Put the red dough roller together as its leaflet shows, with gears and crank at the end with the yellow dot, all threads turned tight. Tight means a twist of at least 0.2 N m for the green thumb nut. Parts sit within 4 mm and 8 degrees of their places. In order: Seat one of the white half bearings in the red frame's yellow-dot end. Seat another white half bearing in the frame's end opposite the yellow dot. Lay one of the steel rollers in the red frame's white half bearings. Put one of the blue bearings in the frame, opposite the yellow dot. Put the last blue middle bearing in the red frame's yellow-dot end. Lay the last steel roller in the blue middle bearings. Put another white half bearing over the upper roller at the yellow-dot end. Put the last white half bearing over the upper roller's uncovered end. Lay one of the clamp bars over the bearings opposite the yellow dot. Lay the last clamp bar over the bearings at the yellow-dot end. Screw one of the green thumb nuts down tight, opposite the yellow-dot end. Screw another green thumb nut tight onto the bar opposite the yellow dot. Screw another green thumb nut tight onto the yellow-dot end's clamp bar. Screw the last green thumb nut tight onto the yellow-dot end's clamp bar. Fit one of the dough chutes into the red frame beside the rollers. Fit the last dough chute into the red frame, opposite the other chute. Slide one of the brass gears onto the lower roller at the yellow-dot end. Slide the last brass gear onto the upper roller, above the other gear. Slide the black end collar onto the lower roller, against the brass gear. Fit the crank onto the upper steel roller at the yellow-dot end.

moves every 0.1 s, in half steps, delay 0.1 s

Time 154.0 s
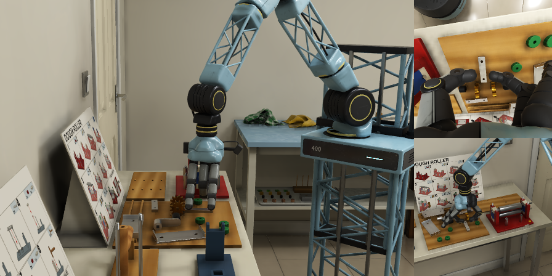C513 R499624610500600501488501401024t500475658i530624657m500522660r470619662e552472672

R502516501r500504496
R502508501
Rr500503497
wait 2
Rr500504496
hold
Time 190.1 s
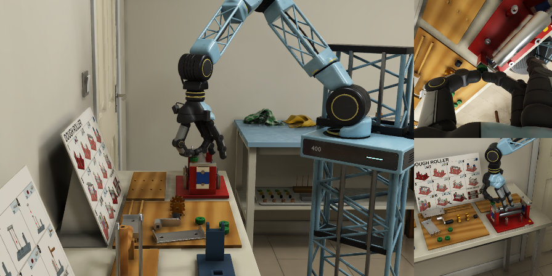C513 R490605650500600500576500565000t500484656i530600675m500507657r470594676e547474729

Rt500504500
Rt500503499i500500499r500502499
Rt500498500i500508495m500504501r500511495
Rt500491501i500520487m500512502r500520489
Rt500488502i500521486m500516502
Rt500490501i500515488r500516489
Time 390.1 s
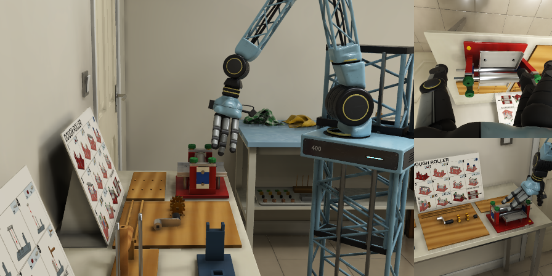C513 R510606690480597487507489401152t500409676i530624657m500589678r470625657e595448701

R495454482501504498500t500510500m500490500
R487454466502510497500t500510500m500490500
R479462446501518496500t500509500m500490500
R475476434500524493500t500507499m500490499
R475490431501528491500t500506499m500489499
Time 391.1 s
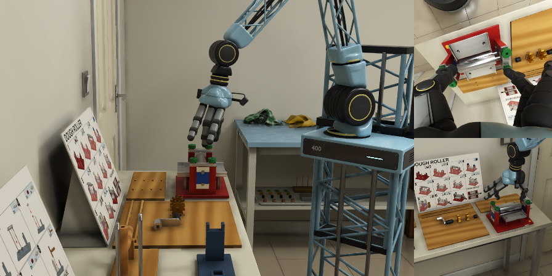C513 R502595668486599495474492404104t500431676i530625657m500558678r470625657e594449693

R478500441497532491500t500509500m500489501
R475500441496532492500t500509500m500488500
R477502442496532492500t500510500m500495500
R480502442496532492500t500509500m500495500
R478500441496534492500t500509500
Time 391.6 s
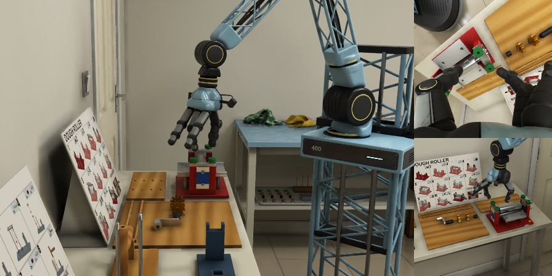C513 R496595653493600497445493416075t500443676i530625657m500541678r470625657e584453685

R478500441496534492500t500510500
R477502442496532492500t500511500
R477502442493532493500t500504499i500499501m500492498r500499501
R478502444493532493500t500501500i500501500m500499500r500500499
R478500444492532494500t500502500m500501500
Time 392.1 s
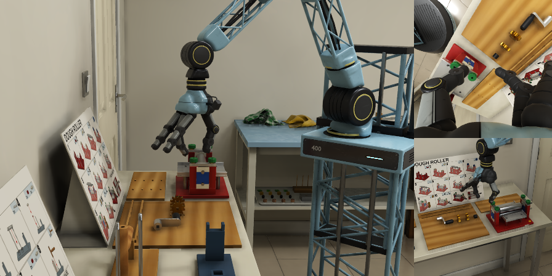C513 R490595637499600495422496437058t500457676i530625657m500538678r470625657e576457676

R480500442492532494500t500503500r500502498
R478502444492532494500r500503497
R478502444492532494500t500502500r500503497
R478506441491532496500r500505496
R478514441492532497500r500503497
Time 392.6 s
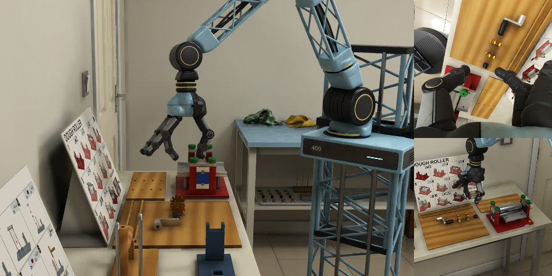C513 R484596621503599487406499466054t500459676i530624657m500537678r470621661e569462669

R478526444492530497500r500505496
R479546446492528497500
R484562457494522498500
R489574473494512501500r500501499
R496570488496506502500
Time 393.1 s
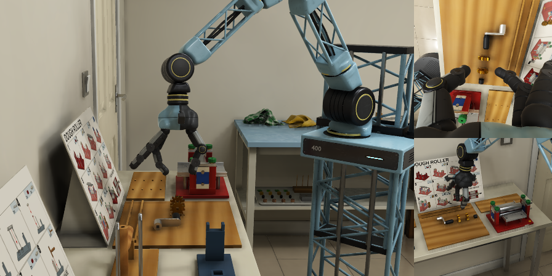C513 R479605606502598481400501491054t500460676i530624658m500537678r470625657e562469661

R500556500
R502538501
R502522501
R502512501
hold
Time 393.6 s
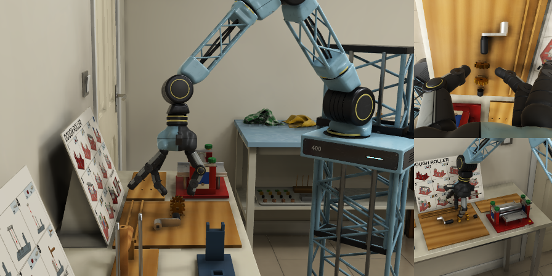C513 R478618605501598479400500494054t500460676i530624658m500537678r470625657e556474658

R500502500
hold
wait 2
R502508501
R502518501
R502530501
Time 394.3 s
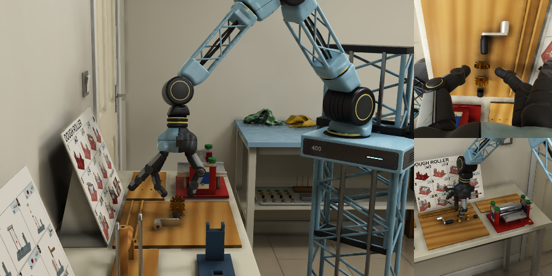C513 R479619605501598479400500494054t500460676i530624658m500537678r470625657e556475658

R500536500
R500534500
R500530500
R501522498
R501514498
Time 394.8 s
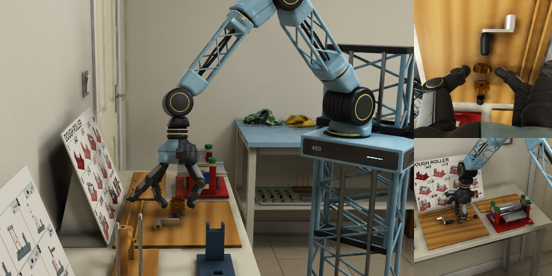C513 R479628605501598479400500494054t500460676i530624658m500537678r470625657e552479656

R500506500
hold
hold
Rt500504500m500497500
Rt500505500m500495500
Rt500505500
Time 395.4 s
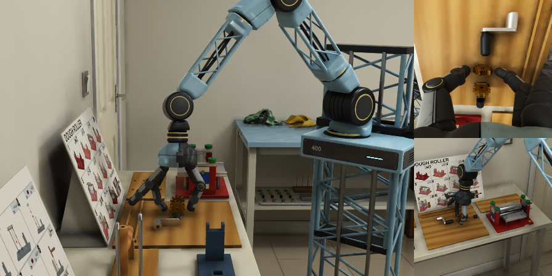C513 R479629605501598479400500494053t500460676i530624658m500537678r470625657e551479656

Rt500505500m500495500
Rt500505500m500496500
Rt500505500m500496500
Rt500505500m500496500
Rt500503499m500496499
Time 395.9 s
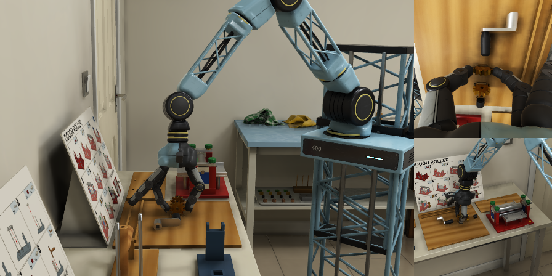C513 R479629605501598479400500494039t500467676i530624658m500530678r470625657e551479656

Rt500509497i500497502m500486496r500496504
Rt500515495i500494505m500476492r500493506
Rt500517494i500491507m500474490r500493506
Rt500517495i500493505m500474491r500492506
Rt500517495i500495503r500492506
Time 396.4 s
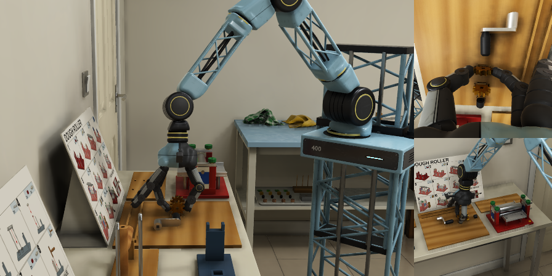C513 R479629605501598479400500494035t500470675i530615665m500528677r470619662e551479656

Ri500499501m500474491r500492506
Ri500501499r500492505
R500492500r500492505
R500476500r500493504
R500456500r500493504
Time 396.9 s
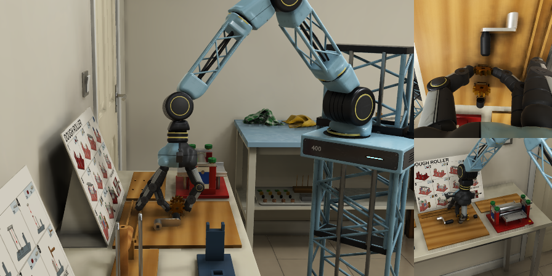C513 R479629605501598479400500494035t500470675i530605672m500528677r470607670e551479656

R500436500
R502416501i500505497r500495502
R500402503
R502402511r500497501
R503412524r500496502
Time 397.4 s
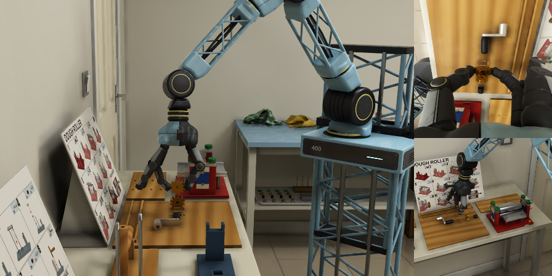C513 R479611605501598479400499494035t500470675i530605672m500528677r470598675e560471660

R505430545
R508448569500500500500
R511466588
R512480601499500502500
R515490608500500503500
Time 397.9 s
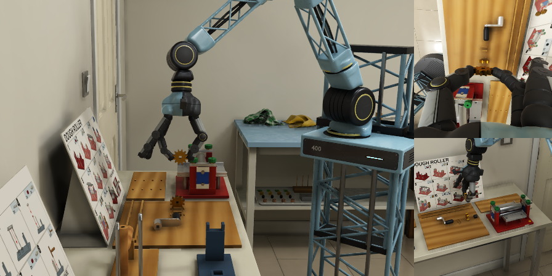C513 R481594619500598479400499494035t500470675i530608671m500528677r470594677e569462670

R515494611
R514494610502500501500
R514496610
R515496611500500500500
R515494611500500503500
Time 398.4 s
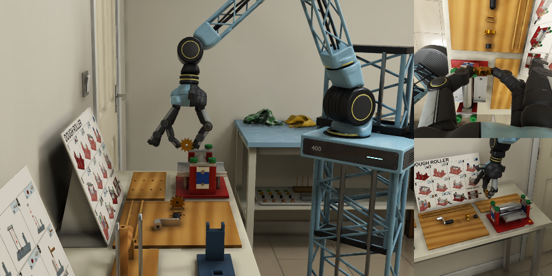C513 R484593647498598479400497494035t500470675i530608671m500528677r470594677e576456683

R514494610
R517494609
R514496610500502500500
R514494610
R515494611500500503500
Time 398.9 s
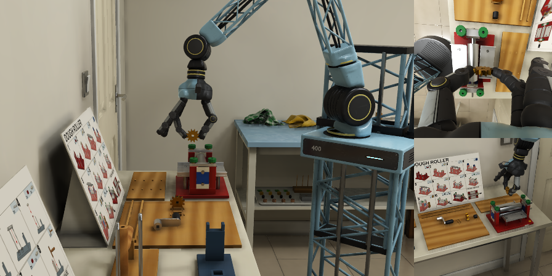C513 R488591673496598478400495494035t500470675i530608671m500528677r470594677e582452694

R515494611
R514502605
R512514598502502501500
R510532580
R510550563
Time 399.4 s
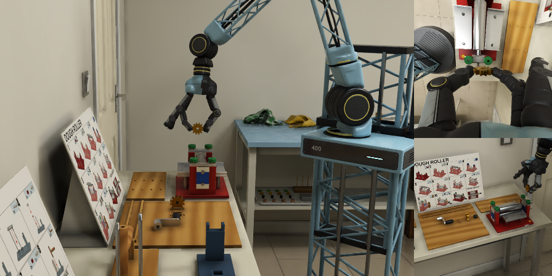C513 R492592704494597478400493495035t500470675i530608671m500528677r470594677e584451701

R506572541
R501588520
R500594507
R500588503
R503574500
